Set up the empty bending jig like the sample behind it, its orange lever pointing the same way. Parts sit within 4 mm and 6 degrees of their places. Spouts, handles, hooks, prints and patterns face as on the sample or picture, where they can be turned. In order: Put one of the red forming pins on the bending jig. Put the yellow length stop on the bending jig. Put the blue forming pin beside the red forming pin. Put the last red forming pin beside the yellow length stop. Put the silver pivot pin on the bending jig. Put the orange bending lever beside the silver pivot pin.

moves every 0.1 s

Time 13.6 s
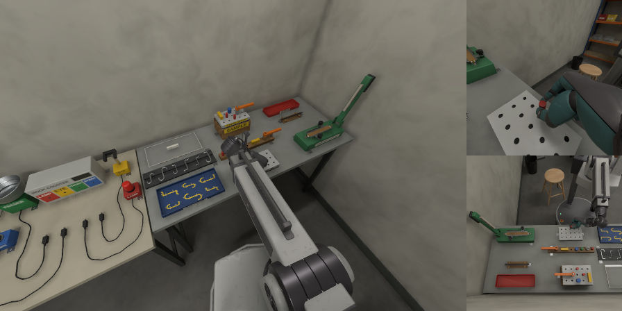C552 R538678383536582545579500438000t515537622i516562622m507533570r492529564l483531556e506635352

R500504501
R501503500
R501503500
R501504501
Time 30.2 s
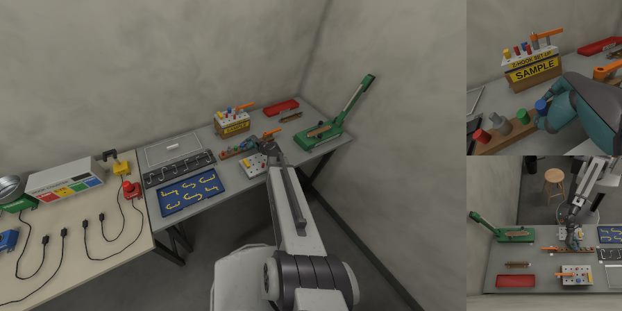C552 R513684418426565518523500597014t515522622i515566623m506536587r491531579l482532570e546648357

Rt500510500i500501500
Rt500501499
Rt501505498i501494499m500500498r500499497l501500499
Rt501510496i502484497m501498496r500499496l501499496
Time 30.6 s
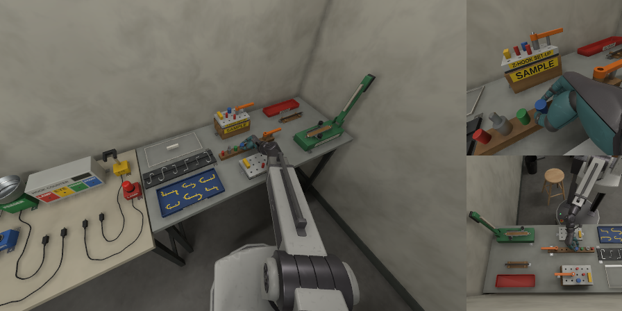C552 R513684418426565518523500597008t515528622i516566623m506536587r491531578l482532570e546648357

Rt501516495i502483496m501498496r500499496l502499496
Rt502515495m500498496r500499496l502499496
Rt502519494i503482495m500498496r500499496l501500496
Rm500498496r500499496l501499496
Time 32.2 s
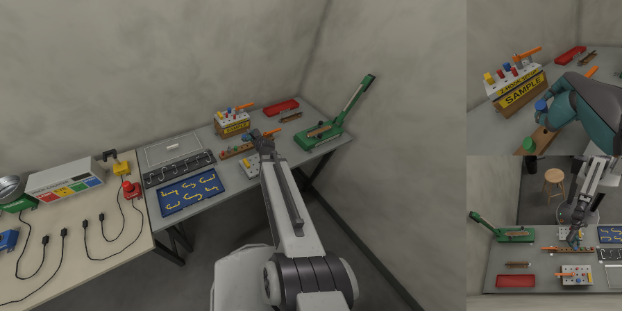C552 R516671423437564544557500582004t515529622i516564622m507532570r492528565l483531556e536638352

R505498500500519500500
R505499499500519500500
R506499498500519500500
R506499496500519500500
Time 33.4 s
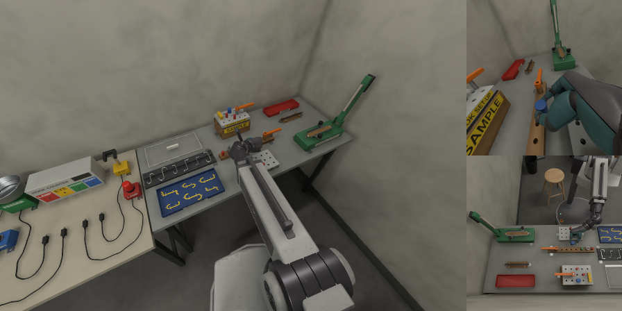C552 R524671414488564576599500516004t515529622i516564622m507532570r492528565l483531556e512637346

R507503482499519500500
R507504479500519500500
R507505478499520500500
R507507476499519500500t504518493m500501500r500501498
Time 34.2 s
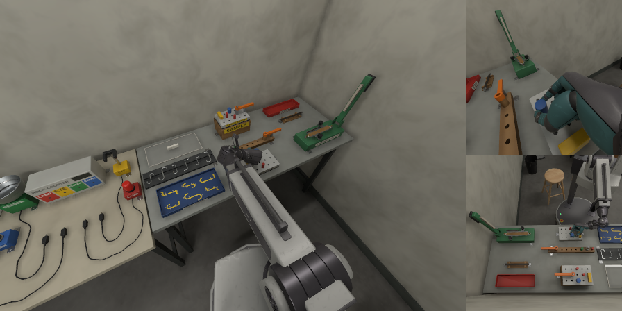C552 R530676398523563574595501470004t516529621i516564623m507533570r492529564l483531556e502642345

R501504499
R501501500
R501500500499500500500
hold
R501500500
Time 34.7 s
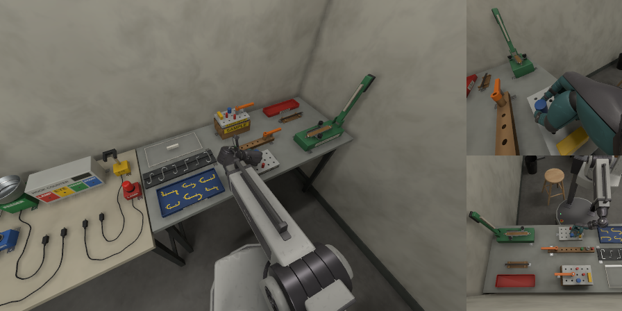C552 R530677398523564573595501469004t516529621i516564623m507533570r492529564l483531556e502642345

R502501500
R503502499
R502503499
R501505500
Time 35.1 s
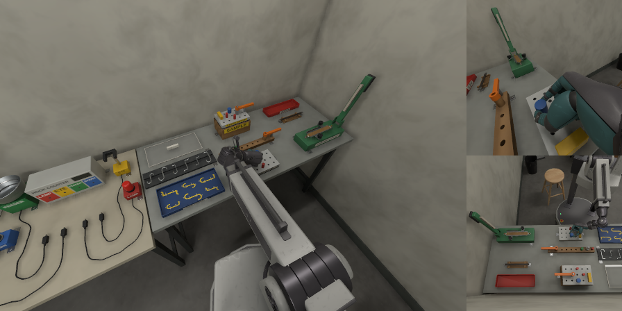C552 R531678397523564573595501469004t516529621i516564623m507533570r492529564l483531556e502643345

R501505501
R501503501
R501503501
R500503501
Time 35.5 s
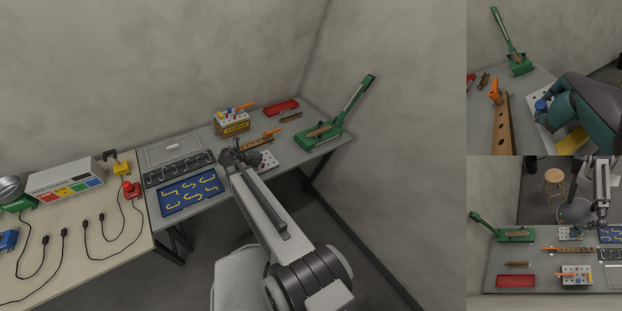C552 R531679397523564573595501469004t516529621i516564623m507533570r492529564l483531556e502644345

R501504500
R501505500
R501506501
R500506501t501518494
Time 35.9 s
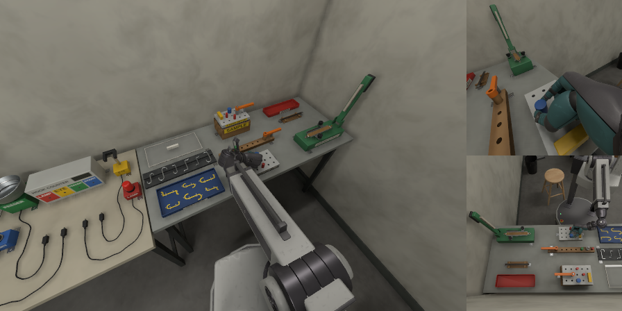C552 R531682398524564573595501469004t516529621i516564623m507533570r492529564l483531556e502646345

R500505501
R500505501
hold
hold
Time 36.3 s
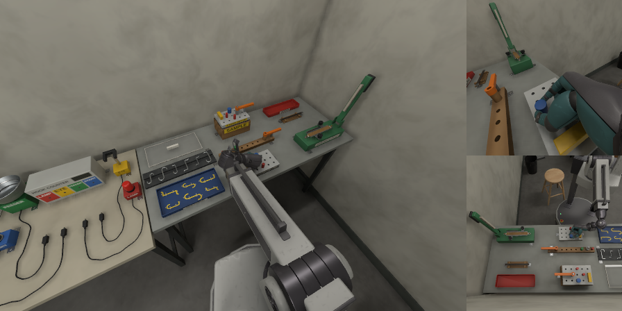C552 R531683398524564573595501469004t515529621i516564623m507533570r492529564l483531556e502647346

hold
R501501501t502509497i501491498r500500499
Rt500501500i500501500r500500501l500500501
Rt500499500r499500500l500500499
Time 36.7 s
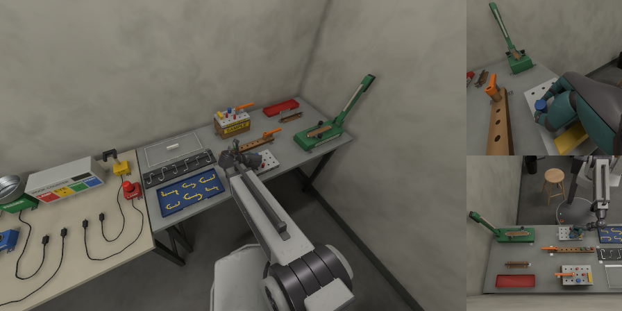C552 R531684398523564573595501469006t516529621i516565623m507533570r492529565l483531556e502647346

Rr500500499l500500499
Rt500499500i500501500r500500499l501500500
Rt500499500m500500501r500500501l500500501
Rt500496500i500504500r500500501
Ri500503500l500500501
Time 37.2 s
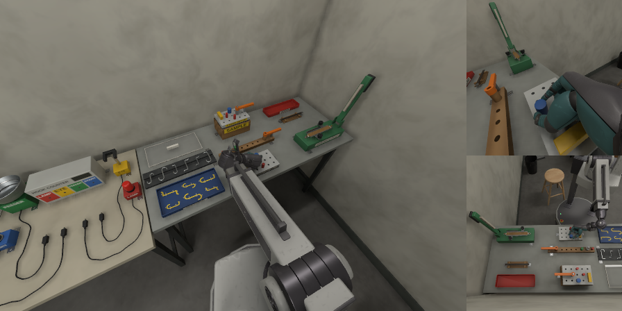C552 R531684398523564573595501469011t515525622i516569623m507533571r492529565l483531556e502647346

Rm500500504r500500503l500499504
Ri500502500m500501506r500501507l500499507
Rt500499500i499502500m500502510r500501505l500500505
Ri499502500m500502507r500501503l500501508
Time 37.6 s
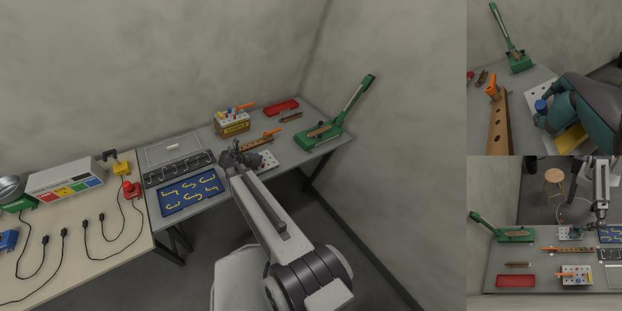C552 R531684398523564573595501469015t515523622i515571623m507534579r492530571l483531562e502647346

R501496500m499503505r499502506l500502507
R501490500m499501503l500501506
R498484501m500501503
R492480503499499500500r500500501l500501502
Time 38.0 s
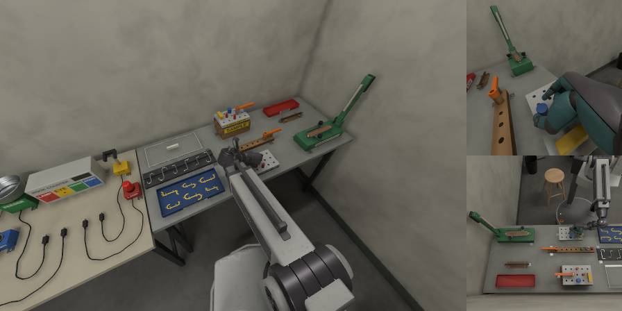C552 R530679398523565573595501469016t515523622i515572623m506536584r491532577l482532569e502644345

R483481504497499501500m500501502l500501502
R471485505495499502500m500500502
R462491507494498502500
R456495508493497502500m500500502
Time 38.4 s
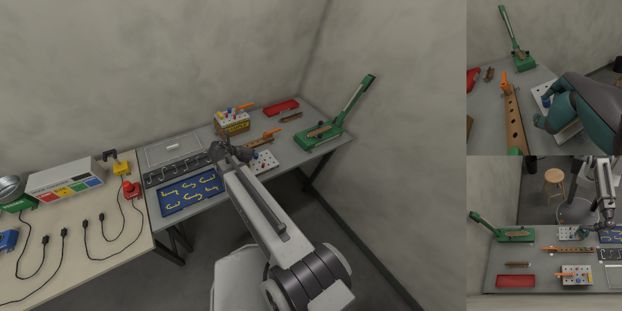C552 R517673399520570568596500471016t515523622i515572623m507536586r491531578l482532570e493637348

R453497509492497502500
R451499509492497502500
R453501509493497502500
R456503508493497502500
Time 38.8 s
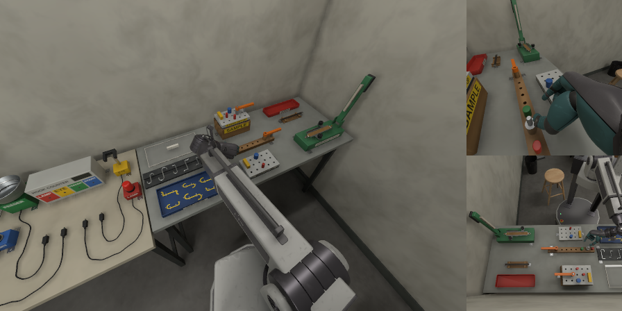C552 R496673402516578561597500475016t515523622i515572623m507536587r491531578l482532570e477634355

R463507507494498503500
R470510506495498502500
R478514504496498501500
R489517502
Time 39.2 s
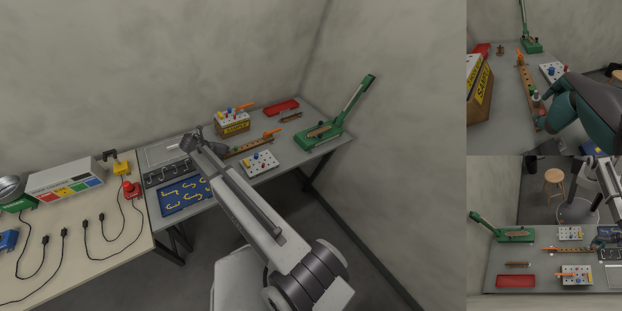C552 R484678404513582556597500477016t515523622i515572623m507536587r491531578l482532570e466636359

R497518501
R500516501
R501511501
R501505500
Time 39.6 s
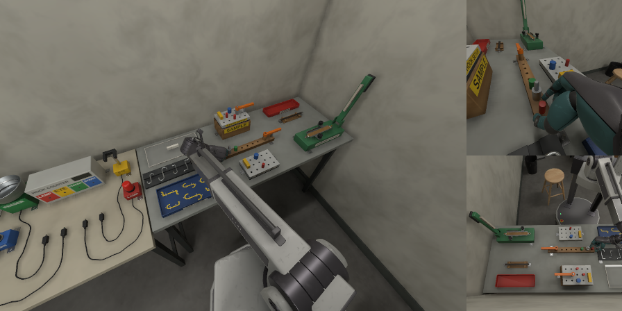C552 R484684404513582556597500477016t515523622i515572623m507536587r491531578l482532570e465641360

hold
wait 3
Rt500501500i500501500
R501500501t500504500i500498500
hold
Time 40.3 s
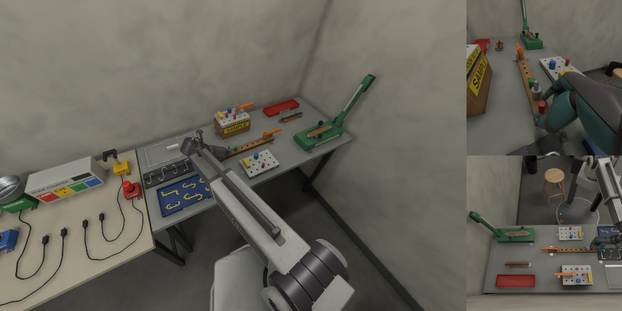C552 R484684404513582556597500477014t515525622i515572623m507536587r491531578l482532570e465641360

Rt500504500
Rt500503500i500498500
Rt500503500i500498500
Rt500503500i500498500
Rt500503500i500498500
Rt500503500i500497500
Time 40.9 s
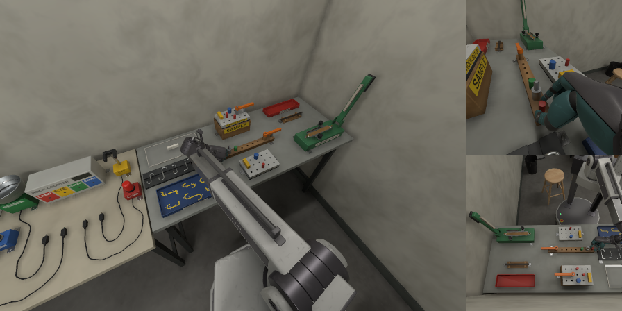C552 R484684404513582556597500477006t516531622i515568623m507536587r491531578l482532570e465641360

Rt499503500
Rt499503501i500497500
Rt500503500i501496499
Rt500504500i501495499
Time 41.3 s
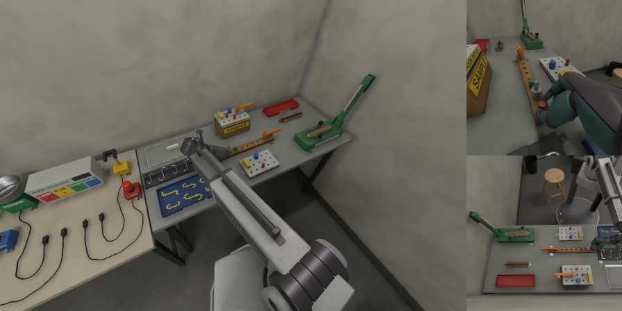C552 R484684404513582556597500477001t515534622i516563622m507536587r491531578l482532570e465641360

Rt500504500i500499500
Rt500502499i499503500
Rt501507497i500496499m500499497r500499497l501500499
Rt501511495i502488497m500498496r500499496l501499496
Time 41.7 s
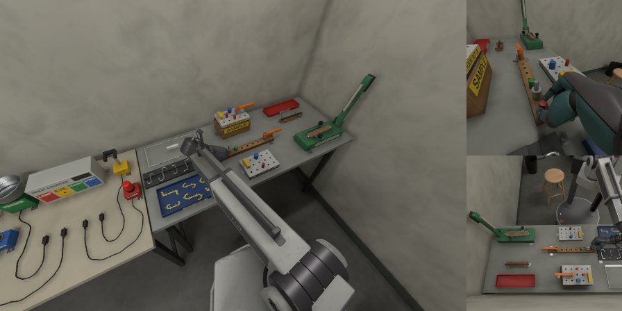C552 R484684404513582556597500477000t515537621i515564622m507536585r491531577l482532569e465641360

Rt501511495i502486497m500498496r500499496l502499496
R501499501m500498496r500499496l502499496
R501494501t501511496m500498496r500499496l501499496
R501487500t501512496m500499496r500499496l501499496
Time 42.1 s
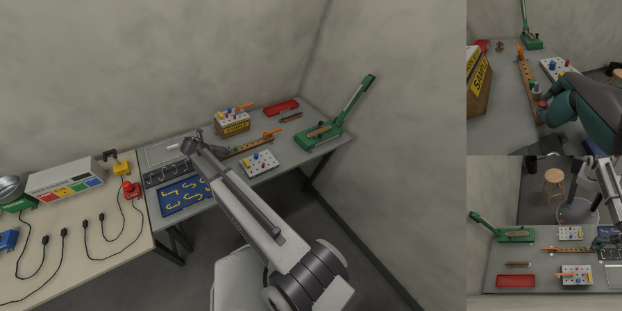C552 R484682404513582556597500477000t515537621i516562622m507533580r492530572l483531563e465641360

R502482500i502488497m500499496r500499496l501499496
R504480499500501501500m500499496r500499496l501500497
R511479497500504501500t502513495i502487497m500499496r500499496l500500498
R520481493500507500500m500499496r500499496l500500498
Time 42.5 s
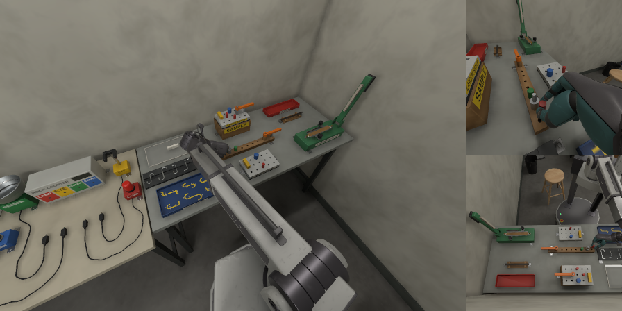C552 R487674403514582555596501474000t515537621i516562622m507532575r492528568l483530559e467633359

R529486489500510500500m500499496r500500496l500501498
R536491486500513500500
R542495484500516500500m500500497r500500497
R546497482500517499500
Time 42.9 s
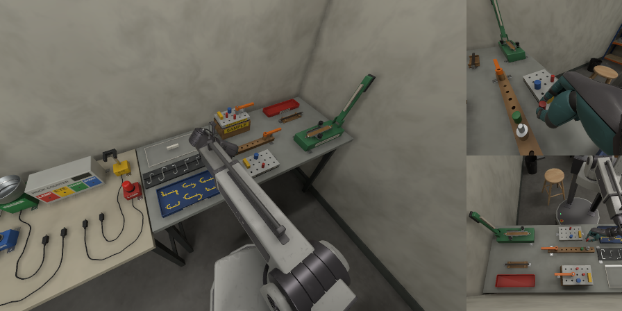C552 R503671396524582552590501456000t515537621i516562622m507532571r492528565l483531557e476630359

R547500482500517499500
R545503483499517500500
R542507484499516500500
R536510486500513500500
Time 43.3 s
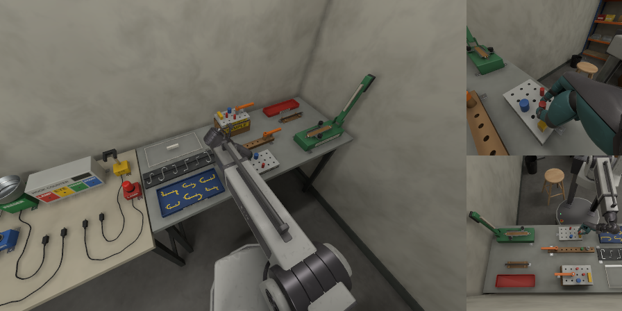C552 R521672389536582544577501437000t515537621i516562622m507532571r492528565l483531557e490630359

R526513491500509499500
R514513496499505500500
R505509499499502500500
hold
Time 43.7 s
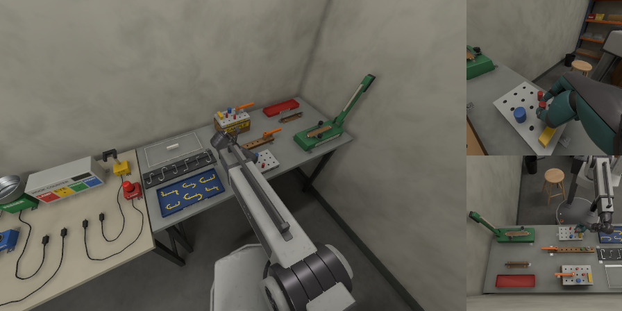C552 R526677387539582542573500432000t515537621i516562622m507532571r492528565l483531557e495634360

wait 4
R501500501
R501501501
R501503501
R501505501
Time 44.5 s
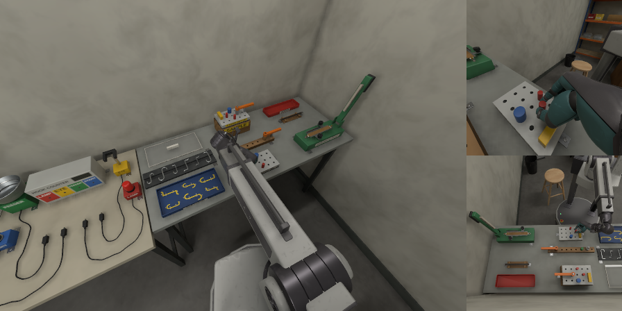C552 R526677387539582542573500432000t515537621i516562622m507532571r492528565l483531557e495635360

R501505501
R501504501
R501503501
R501503500
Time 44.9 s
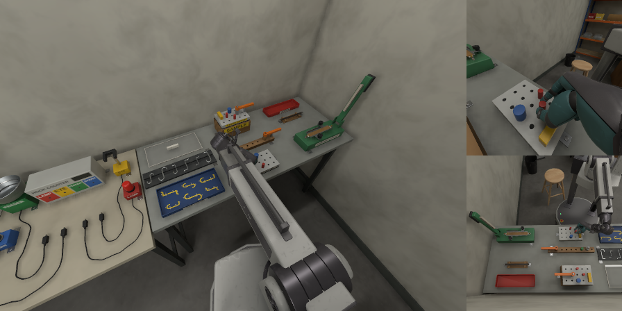C552 R526679387539582542573500432000t515537621i516562622m507532571r492528565l483531557e495637360

R501504500
R501505500
R501506501
R501506501
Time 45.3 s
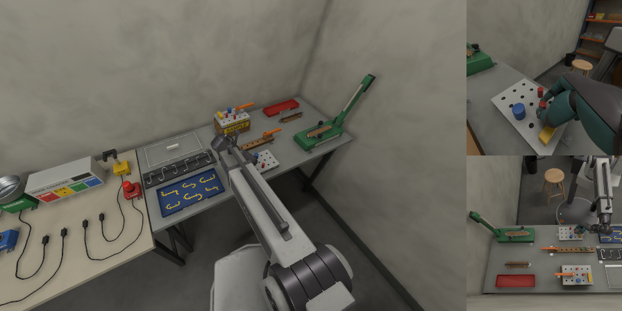C552 R526681387539582542573500432000t515537621i516562622m507532571r492528565l483531557e495638360

R501505501
R501505500
hold
hold
